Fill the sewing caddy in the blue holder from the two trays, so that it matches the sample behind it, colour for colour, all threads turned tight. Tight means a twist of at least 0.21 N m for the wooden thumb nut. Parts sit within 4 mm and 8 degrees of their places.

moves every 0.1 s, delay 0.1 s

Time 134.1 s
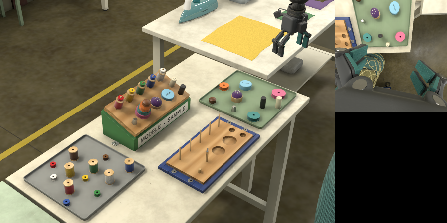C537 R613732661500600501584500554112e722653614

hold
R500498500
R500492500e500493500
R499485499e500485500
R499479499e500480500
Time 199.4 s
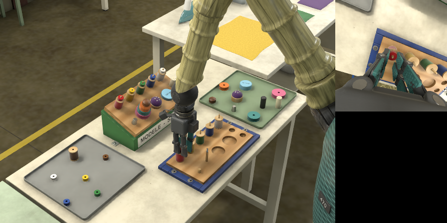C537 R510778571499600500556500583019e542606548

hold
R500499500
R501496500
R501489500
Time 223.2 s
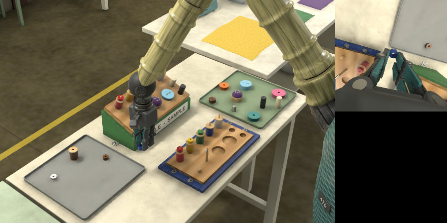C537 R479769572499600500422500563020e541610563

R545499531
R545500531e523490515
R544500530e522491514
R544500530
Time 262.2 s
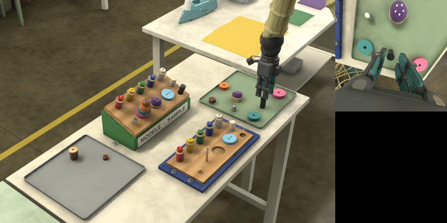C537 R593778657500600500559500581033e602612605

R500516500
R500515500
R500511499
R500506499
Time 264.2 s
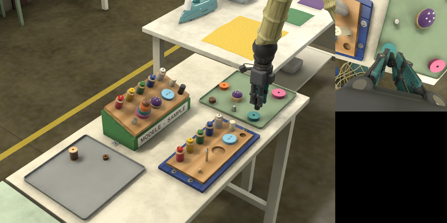C537 R583775637500600501559499581018e596608592

R478500457e488496472
R478501457e488497473
R479502459e489499474
R481503464e490500478
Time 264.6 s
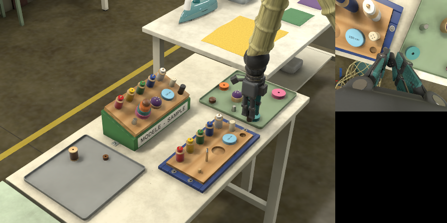C537 R573775619500600501559499581018e589606577

R485505471e492502485
R490508482e493504496
R495509491e495505506
R498508497e498504509
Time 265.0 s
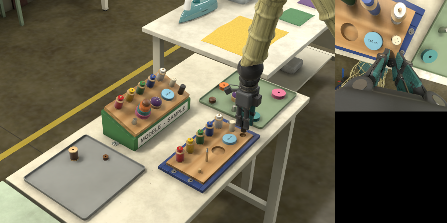C537 R567778608500600500559500581018e584608569

R500505499e499503507
R500502499e500501503
Re500500501
hold
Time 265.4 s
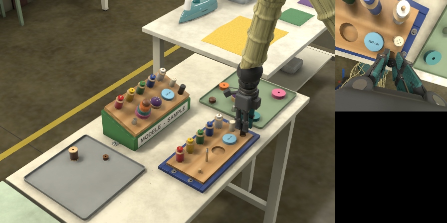C537 R566780607500600500559500581018e584609572

hold
R500502500500500499500
R500503500
R500504500
R501505500
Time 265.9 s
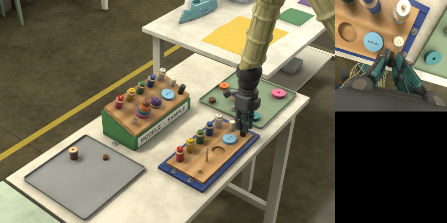C537 R566781607501600500559500581018e582610572

R501506500
R500506500
R500505500
hold
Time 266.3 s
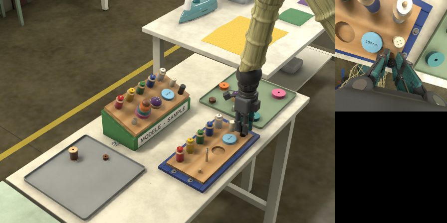C537 R566784607501600500559500581018e581611575

R500501500
hold
hold
R500501499500500500510
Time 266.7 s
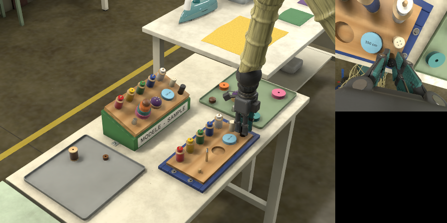C537 R566784608501600500559500581018e581612575

hold
hold
hold
R500496500
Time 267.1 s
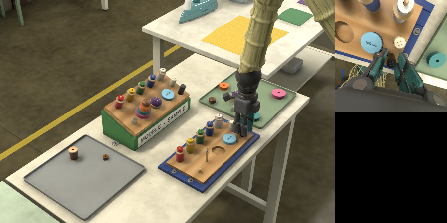C537 R566784607501600500559500581028e581612576

R500490500
R500484502
R501479506501499500500
R501481518500497500500
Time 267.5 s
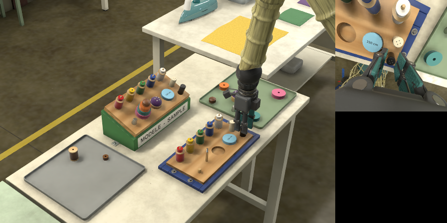C537 R566781608501600500559500581028e583609572

R501488534500494500500
R501495545500492500509
R500498548500492500500
R501499546500492500516
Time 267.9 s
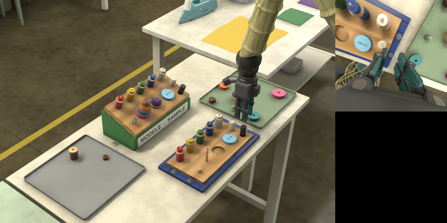C537 R567775621500600500552500585029e587608576

R501499546500492500500
R501499547501492500509e503510526
R501501548501492500500e502511526
R501502545501492500504e504511528
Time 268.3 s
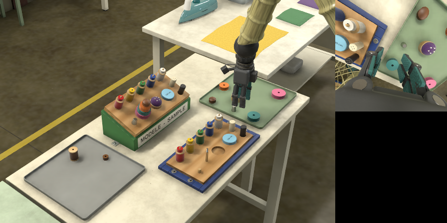C537 R568774643500600500541500591054e590611589

R501503545501492500500e506512529
R501504540500493500500e505513527
R501506534500494500500e504512524
R501507525501495501500e503511519
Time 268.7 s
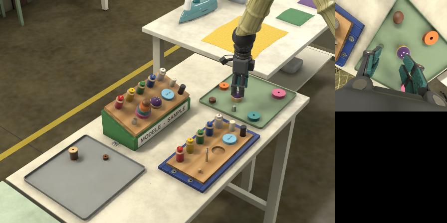C537 R568776662501600499530500595058e592617602

R501508517501497501500e501510514
R500507509501498500500e500507510
R500505503e500504506
R500503500e500502502
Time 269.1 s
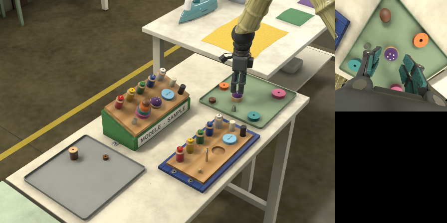C537 R569779671500600500524500597058e593621609

Re500501500
hold
hold
hold
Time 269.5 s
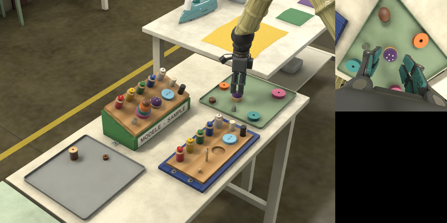C537 R569780671500600500524500597058e593622610

R500503499
R499508498
R499514498
R500518499
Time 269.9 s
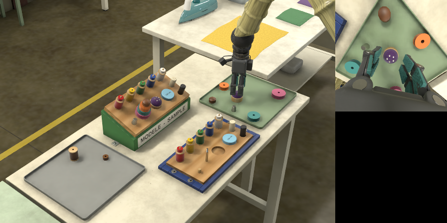C537 R568783671500600500524500597058e592623611

R501516500
R501511499
R500505499
R500502499
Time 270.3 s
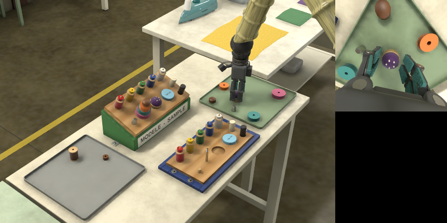C537 R568789671500600500524500597058e591627614

R500501499
hold
hold
R500499499500499500460
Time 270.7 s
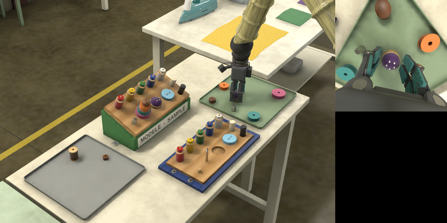C537 R568790671500600500524500597058e591628615

R500499499500499500460
R500499500500500500460
R500500500500501500490
R500496499500500500490
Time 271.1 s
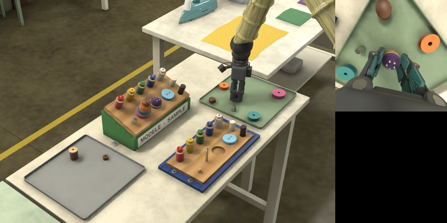C537 R568790671500600500524500597042e591628615

R500489499500499500490
R499480496500498500500
R498472491500497500500e504481481
R495468481500495500500e503476473
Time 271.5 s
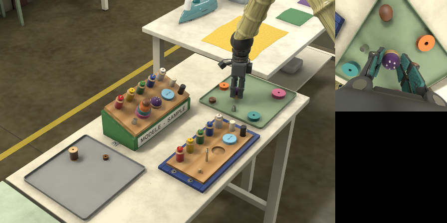C537 R568784670500600500522500598042e592625613

R490468467500493500500
R487473457500492500500
R486480452500492500500
R485487449499492499500
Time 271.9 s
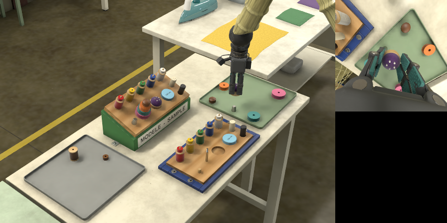C537 R563771655499600501511499599042e594613599

R484492449499493499500
R484495448499493500500e494490467
R485497448500492500500
R485499448500492500500
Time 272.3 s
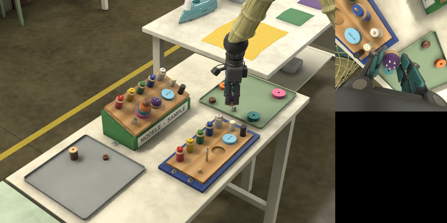C537 R556768632500600501500499600042e591607583

R484500448499492500500
R484501448499492500500
R484503448499493501500
R485507449499493501500
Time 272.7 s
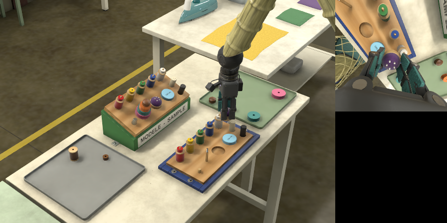C537 R549768609501600501487499599042e588605569

R486513452499492500500e486505478
R488519459499493500500
R490524470499495500500
R494524482499496501500
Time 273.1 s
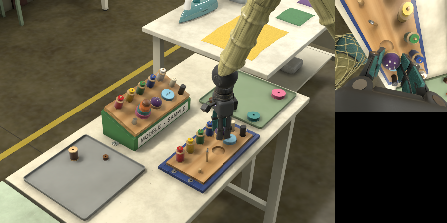C537 R543775589501600501477499597042e582607558

R498521492499496501500
R500514497
R500508499500499500500
R499504499
